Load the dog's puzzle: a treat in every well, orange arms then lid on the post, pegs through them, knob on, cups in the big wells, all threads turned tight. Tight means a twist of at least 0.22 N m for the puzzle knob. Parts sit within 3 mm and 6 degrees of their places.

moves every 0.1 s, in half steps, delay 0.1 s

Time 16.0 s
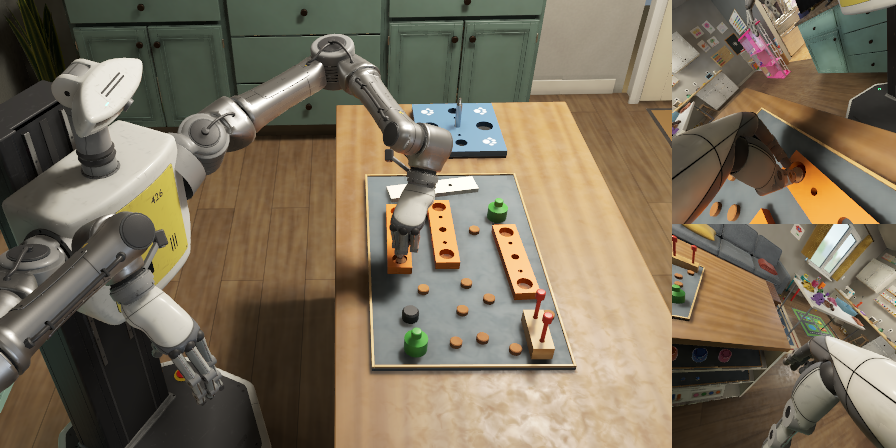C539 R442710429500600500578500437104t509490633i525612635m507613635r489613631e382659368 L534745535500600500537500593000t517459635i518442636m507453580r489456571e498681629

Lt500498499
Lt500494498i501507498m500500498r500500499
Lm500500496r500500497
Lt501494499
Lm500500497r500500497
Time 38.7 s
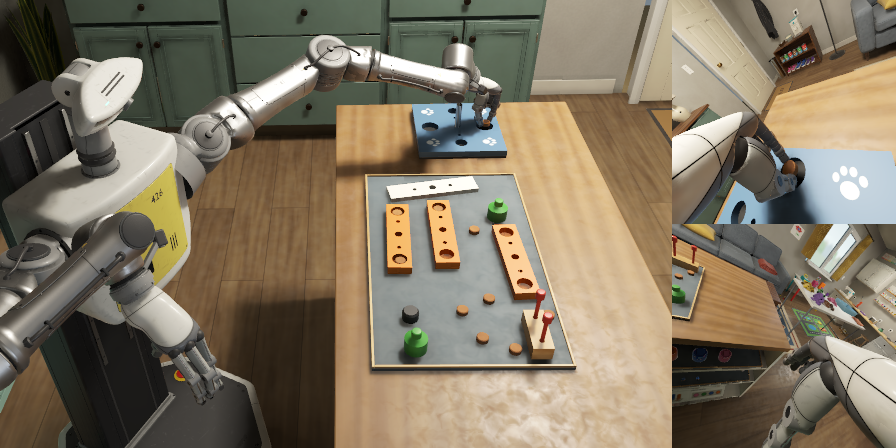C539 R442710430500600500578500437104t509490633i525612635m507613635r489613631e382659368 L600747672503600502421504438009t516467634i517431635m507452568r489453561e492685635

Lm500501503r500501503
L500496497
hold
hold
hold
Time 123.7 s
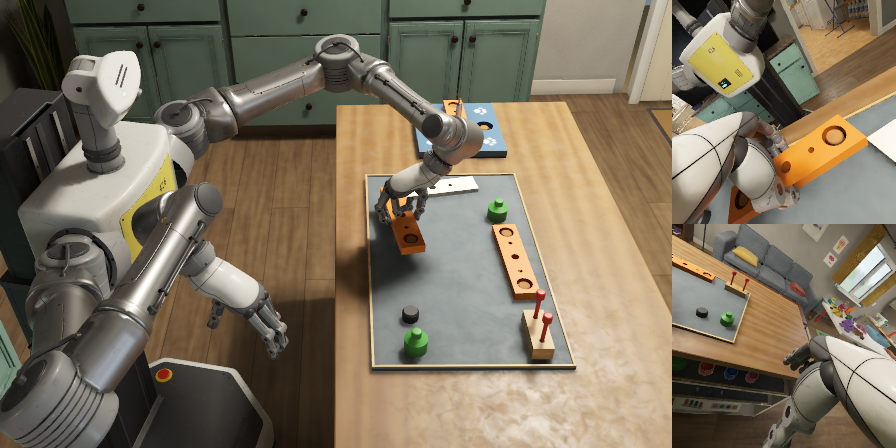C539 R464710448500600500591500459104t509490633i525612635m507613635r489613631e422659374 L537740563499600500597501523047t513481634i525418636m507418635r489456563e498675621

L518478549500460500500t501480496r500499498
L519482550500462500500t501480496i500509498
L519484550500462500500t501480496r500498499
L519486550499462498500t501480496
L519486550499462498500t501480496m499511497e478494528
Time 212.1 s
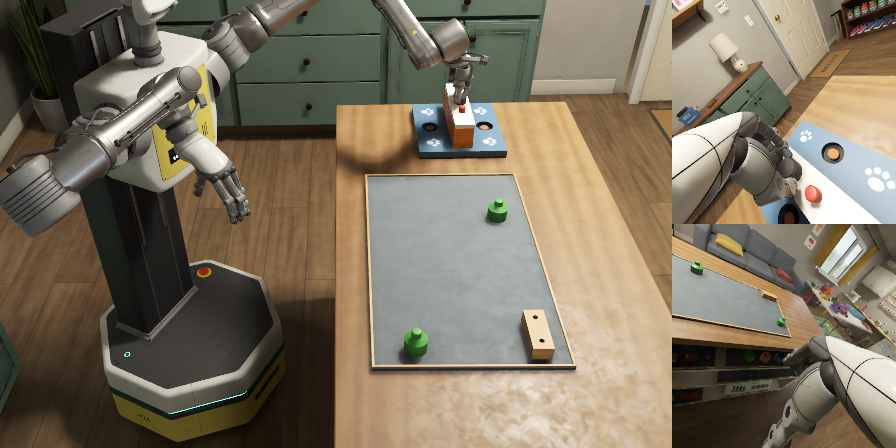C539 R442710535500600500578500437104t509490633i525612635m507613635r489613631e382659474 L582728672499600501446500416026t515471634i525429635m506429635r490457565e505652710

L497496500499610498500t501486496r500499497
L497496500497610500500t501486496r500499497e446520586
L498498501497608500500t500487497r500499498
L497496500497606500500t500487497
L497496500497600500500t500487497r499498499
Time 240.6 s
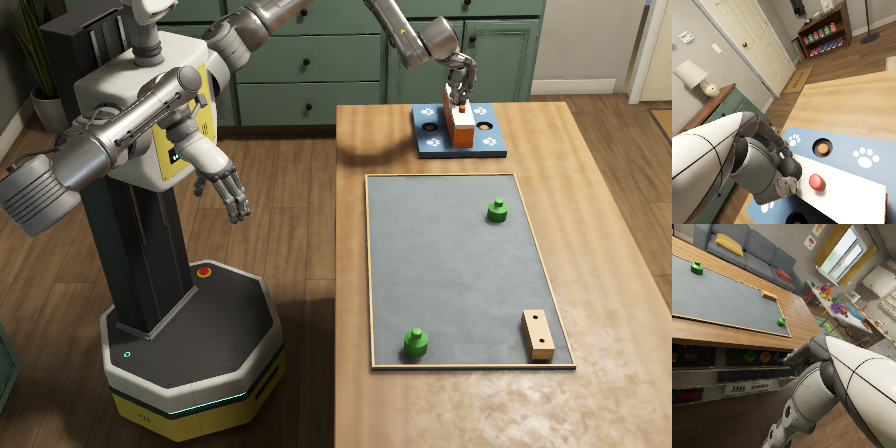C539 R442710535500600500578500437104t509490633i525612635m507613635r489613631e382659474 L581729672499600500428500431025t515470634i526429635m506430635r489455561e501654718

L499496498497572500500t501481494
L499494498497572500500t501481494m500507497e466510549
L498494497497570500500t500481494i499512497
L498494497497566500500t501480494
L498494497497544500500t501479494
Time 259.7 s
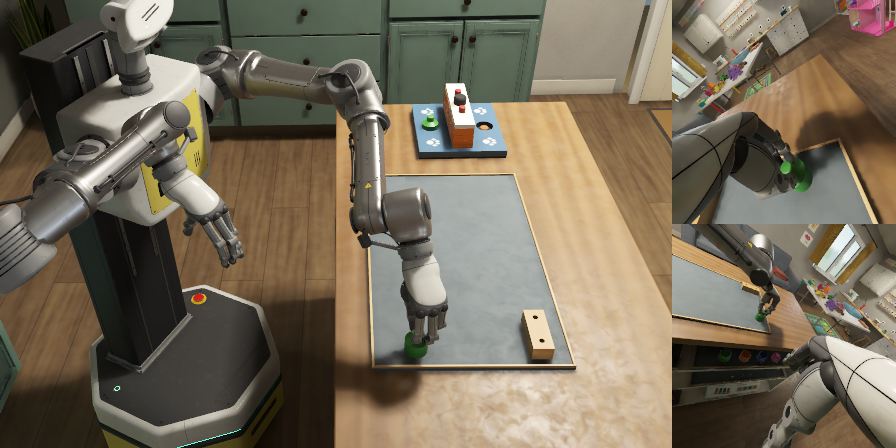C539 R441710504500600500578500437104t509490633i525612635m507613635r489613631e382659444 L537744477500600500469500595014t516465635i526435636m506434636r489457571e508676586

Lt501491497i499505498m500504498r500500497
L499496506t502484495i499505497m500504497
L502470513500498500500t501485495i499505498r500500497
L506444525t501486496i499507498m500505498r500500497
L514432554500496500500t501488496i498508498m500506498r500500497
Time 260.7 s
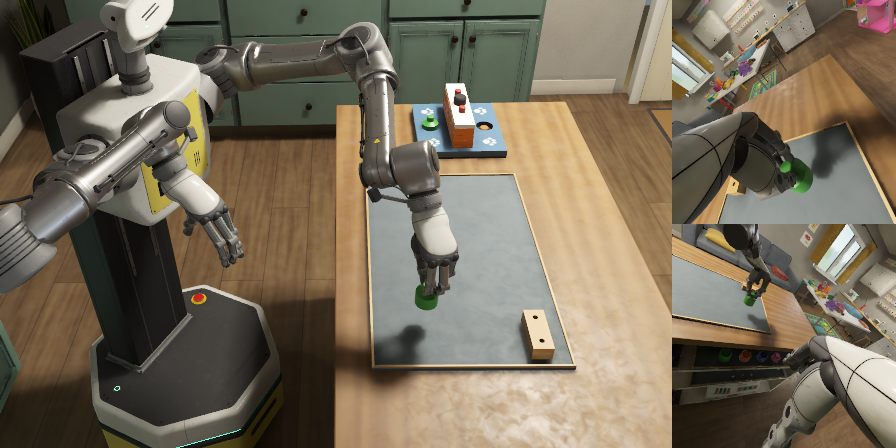C539 R442710504500600500578500437104t509490633i525612635m507613635r489613631e382659444 L545729503501600501464499593011t516463634i526436636m507436635r489456563e516661611

L536488612504496499500t501487496
L534488613504494502500t501487496r500499499
L536488615504494502500t501487496r500498499e507488589
L537488614503494500500t501487496e500486586
L536488612503496500500t501487496e496488584
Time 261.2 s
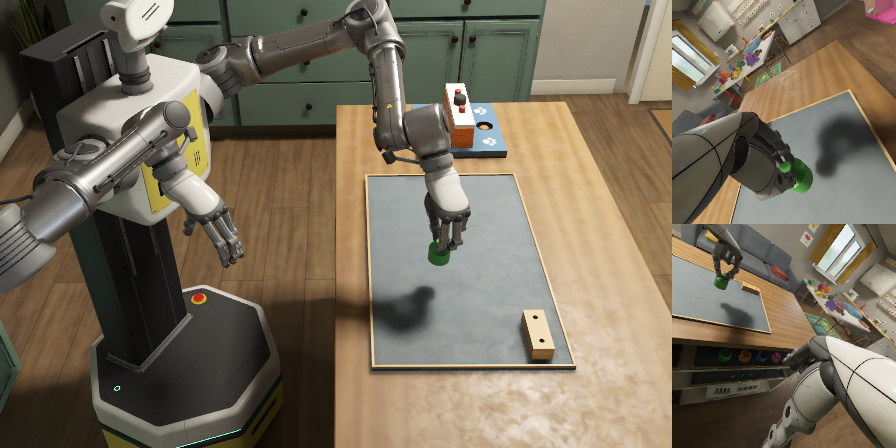C539 R442710504500600500578500437104t509490633i525612635m507613635r489613631e382659444 L554727528501600503460497592011t516463634i526436636m507436635r489454560e518657636

L535490610504496499500t501487496i499508497
L536488612504494499500t501487496
L536488612t500487496
L536488612504496502500t500487496
L535488610504494502500t500487496e483498569
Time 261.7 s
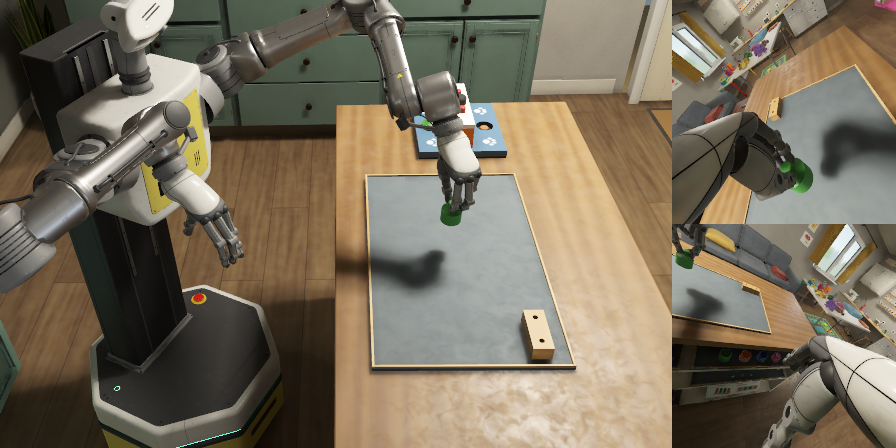C539 R442710504500600500578500437104t509490633i525612635m507613635r489613631e382659444 L563724556502600505456496590011t516463634i526436636m507436635r489453560e516657659

L535488608503494500500t500487496e479496564
L535486608504494499500t500487496
L535488610t501487496
L535488610504496499500t501487496
L535488608503494500500t501487496e477506554
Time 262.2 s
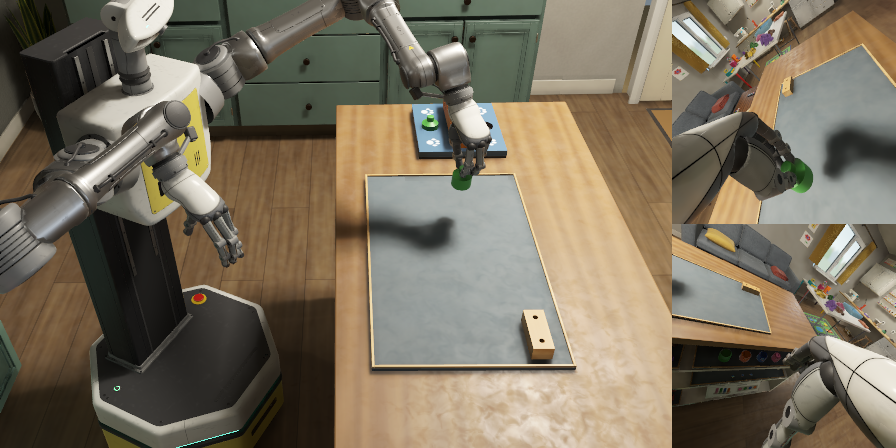C539 R442710504500600500578500437104t509490633i525612635m507613635r489613631e382659444 L572721584501600508452494588011t516463634i526436636m507436635r489453560e509657676

L535488608503494500500t501487496m500505498e478502545
L535486608503494500500t501487496e479504542
L534488609504494499500t501487496e479508540
L534488609504494499500t501487496e480508534
L534486609504496499500t501487496e484508529
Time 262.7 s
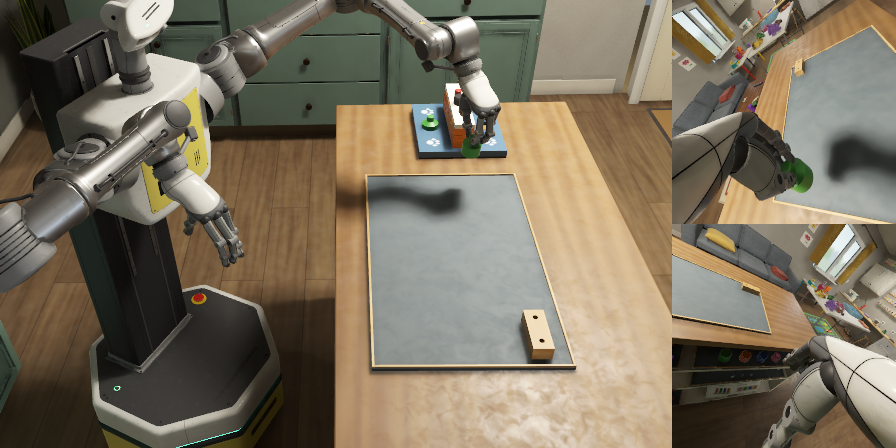C539 R442710505500600500578500437104t509490633i525612635m507613635r489613631e382659444 L582719612501600510448492585011t516463634i526436636m507436635r489453560e503658689

L535486608503496500500t501487496e485504523
L535486608503494500500t501487496
L535486608504494499500t501487496
L534488609504494499500t501487496
L533492607504494499500t501487496
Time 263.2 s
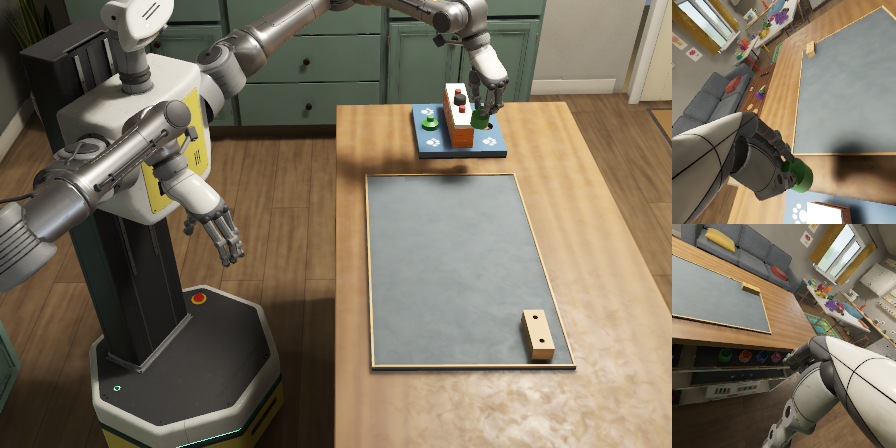C539 R442710505500600500578500437104t509490633i525612635m507613635r489613631e382659444 L591716641501599512444490582011t516463634i526436636m507436635r489453560e499660695

L534498606t501487496
L532516603503494500500t501487496
L529540592504494499500t501487496e514518492
L522570568504494499500t501487496e514524492
L514588544503496498500t501487496e515528494
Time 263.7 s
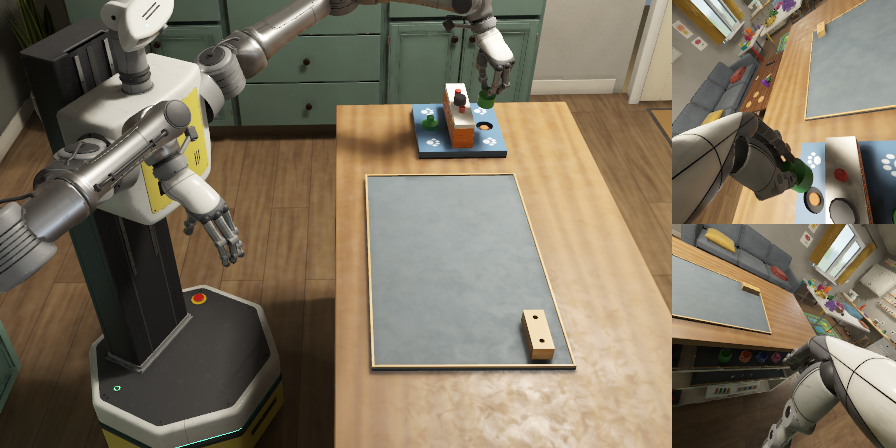C539 R442710505500600500578500437104t509490633i525612635m507613635r489613631e382659444 L599721667500599514440488579011t516463634i526436636m507436635r489453560e501665695

L504586522503496498500t501487496
L499568508t501487496
L497536502t501487496
L497510500t501487496
L497498500500500500500t501487496
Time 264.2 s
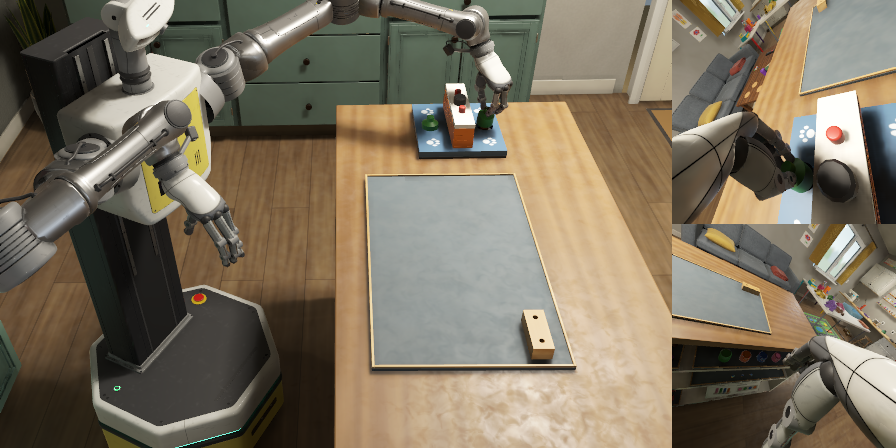C539 R442710505500600500578500437104t509490633i525612635m507613635r489613631e382659444 L601738671500599516439488578011t516463634i526436636m507436635r489453560e502670695

Lt501487496
Lt501487496
Lt501487496
Lt501487496
L497494495t501487496
L495494493t501487496
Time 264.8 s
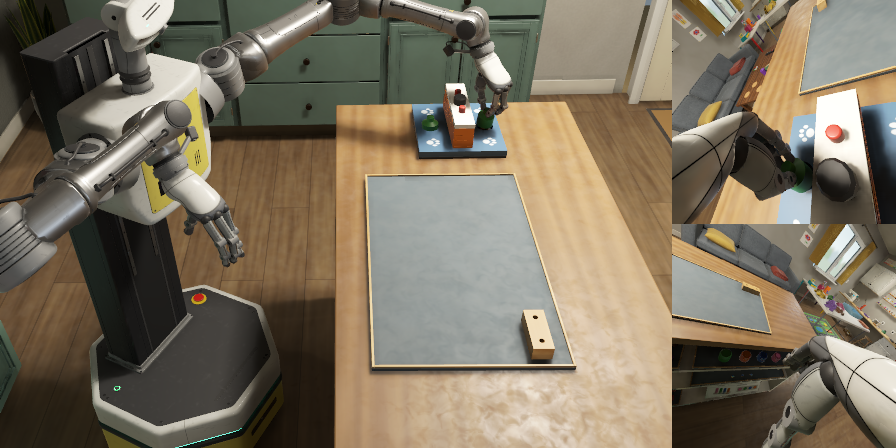C539 R442710505500600500578500437104t509490633i525612635m507613635r489613631e382659444 L601738671500599516439488578011t516463634i526436636m507436635r489453560e502670695

Lt501487496
Lt501487496
Lt501487496
Lt501487496
L497498500t501487496
L498500501t501487496i498508497
L501504502498500501500
L500506500
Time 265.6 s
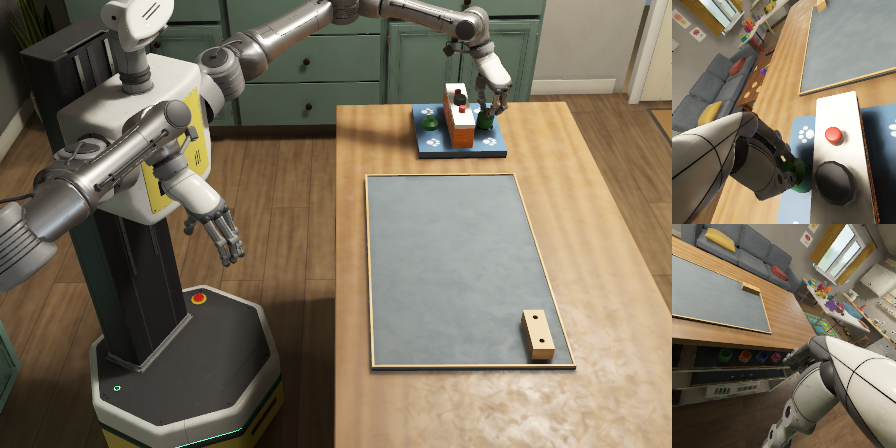C539 R442710505500600500578500437104t509490633i525612635m507613635r489613631e382659444 L601739671500599515439488578011t516463634i526436635m507436635r489453560e503670695

L499508498
L498506497
L498504497497500500500
L497506500490500497500
L495506503487500495500
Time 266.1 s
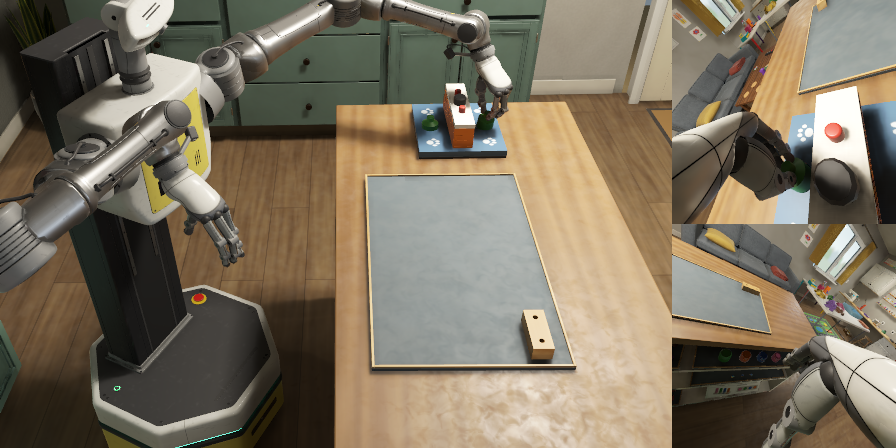C539 R442710505500600500578500437104t509490633i525612635m507613635r489613631e382659444 L601741670499599513439489578011t516463634i526436635m507436635r489453560e503672695

L494506509484500494500
L493506510484500494500
L494506512483500493500
L494504509485500493500
hold
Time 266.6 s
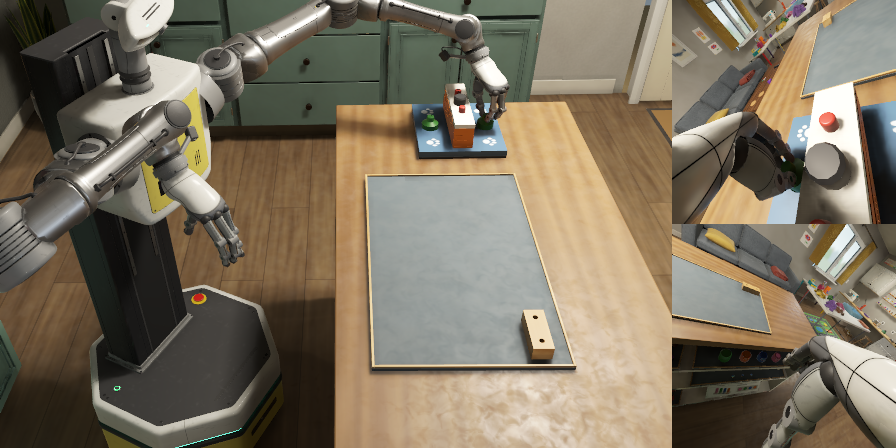C539 R442710505500600500578500437104t509490633i525612635m507613635r489613631e382659444 L601743672505600499439503579011t516463634i526436635m507436635r489453560e500674699

L497498500497500500500
hold
L497496500
Lt501493498i499505498m500503499
L497498500t500499500i500501500m500501500
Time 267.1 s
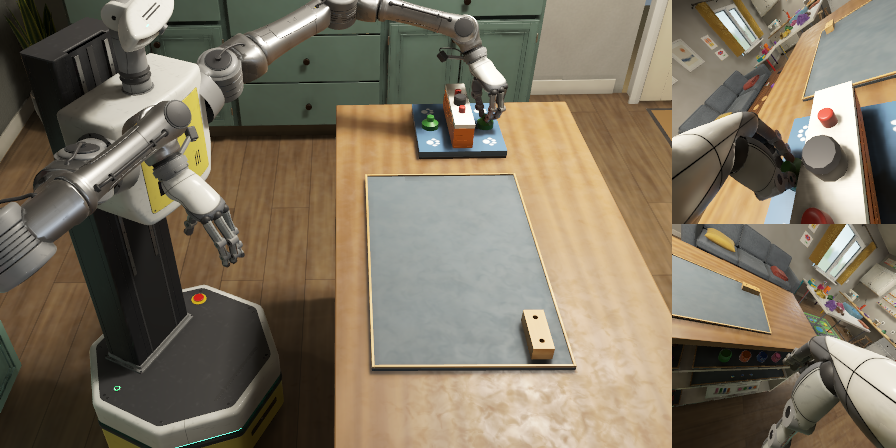C539 R442710505500600500578500437104t509490633i525612635m507613635r489613631e382659444 L601744672505600497439505579011t516463634i526436635m507436635r489453560e500675699

L497500500t500501500i500499500m500499500
hold
L497498500t500501500i500499500m500499500
Li500499500m500499500
Lt499505500i500495500m500495500
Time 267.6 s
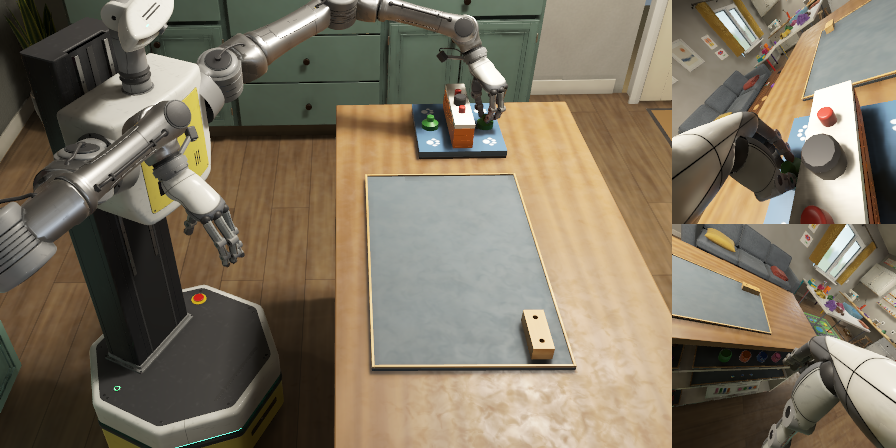C539 R442710505500600500578500437104t509490633i525612635m507613635r489613631e382659444 L601744672505600497438505579015t516465634i526434636m507435635r489453560e500675699

Lt499508500i500490500m500490500r500502505
L497486500t498511500i499488500m500488500r500503507
L497462500t498511500i499489500m500488500r500503508
L494434502t498510500i499491500m500491500r500501506
L487414507t499506500r500501504e488468504
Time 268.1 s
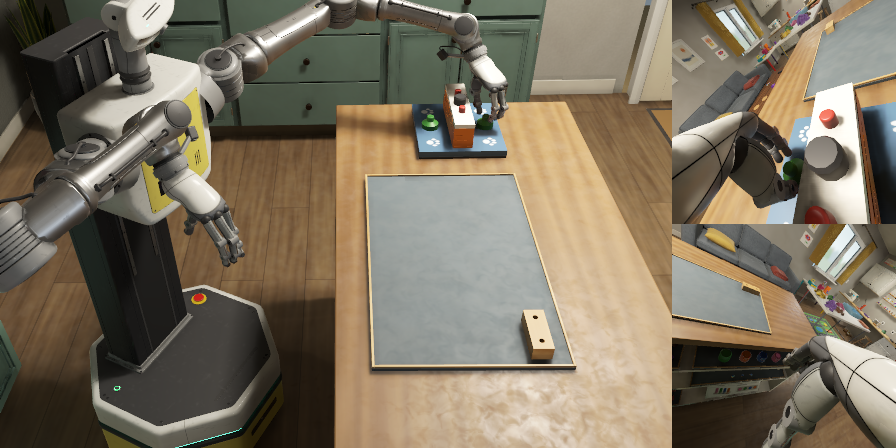C539 R442710505500600500578500437104t509490633i525612635m507613635r489613631e382659444 L601740673505600497438505579041t514478634i525421636m507420635r489456568e499673700

L481404511i500497500
L474402519
L469406525r500500501
L465410530
L463424531
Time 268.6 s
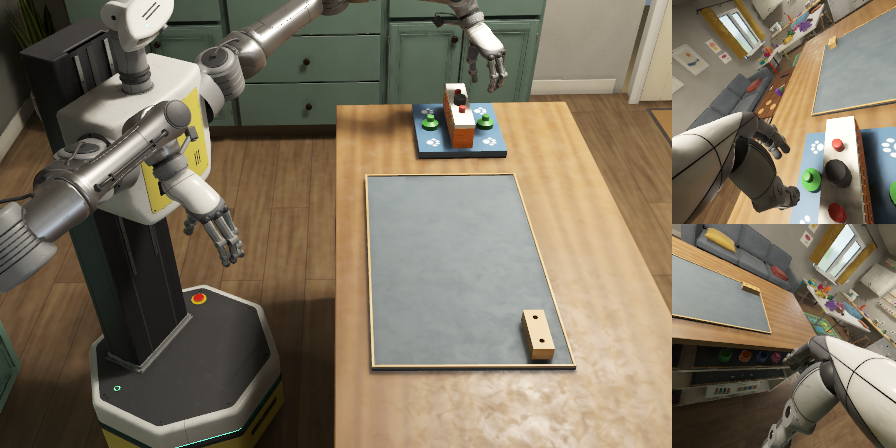C539 R442710505500600500578500437104t509490633i525612635m507613635r489613631e382659444 L595717677506600497438506579049t513482634i525416636m507417635r489457571e491665705

L465448527
L476472517
L487490509
hold
hold
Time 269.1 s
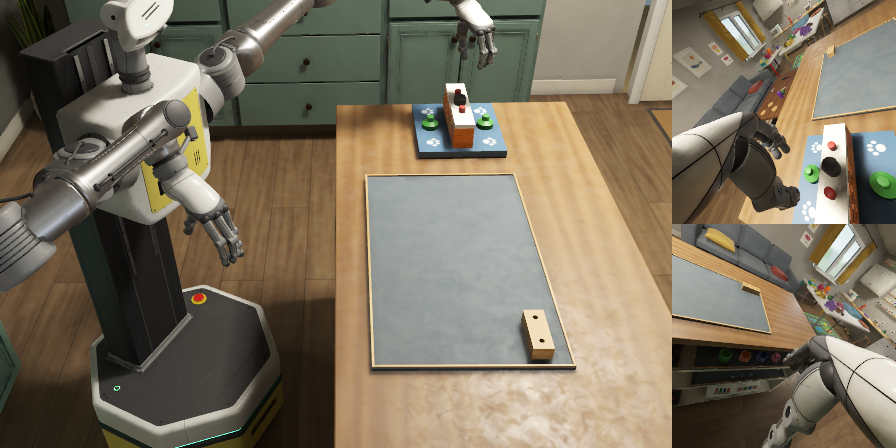C539 R442710505500600500578500437104t509490633i525612635m507613635r489613631e382659444 L590708682505600497439506579049t513482634i525416636m507417635r489457571e487664708

hold
hold
hold
hold
hold
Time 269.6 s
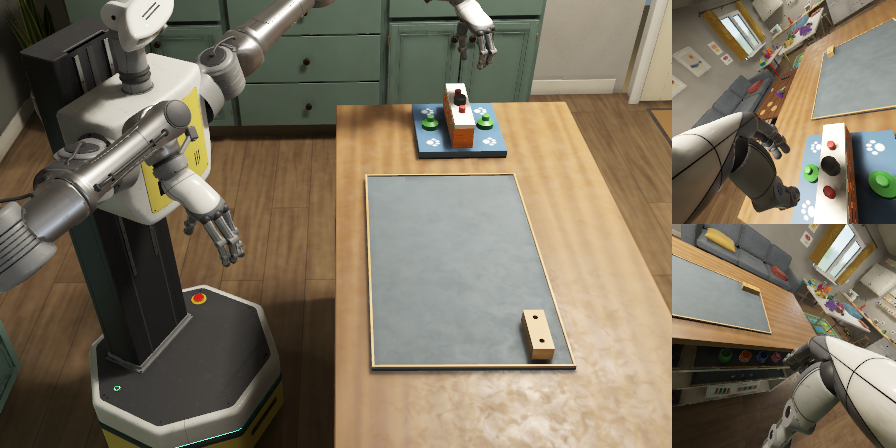C539 R442710505500600500578500437104t509490633i525612635m507613635r489613631e382659444 L589708682505600497439505579049t513482634i525416636m507417635r489457571e487664708

hold
hold
hold
hold
hold
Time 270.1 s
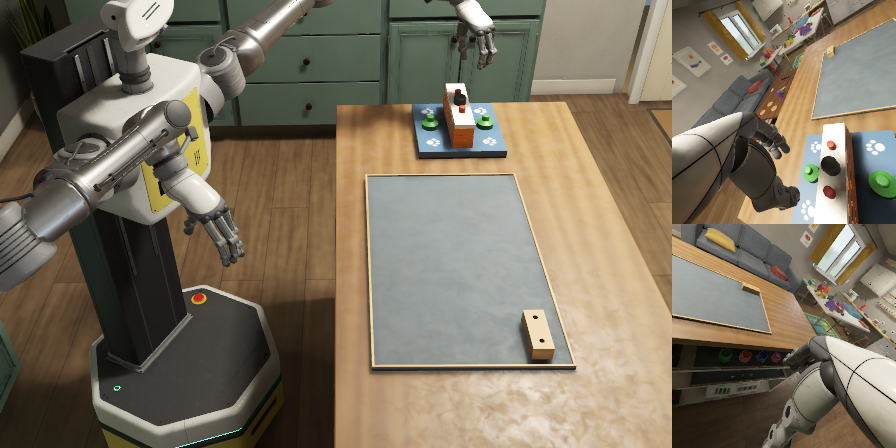C539 R442710505500600500578500437104t509490633i525612635m507613635r489613631e382659444 L590708682505600497439505579049t513482634i525416636m507417635r489457571e487664708

done
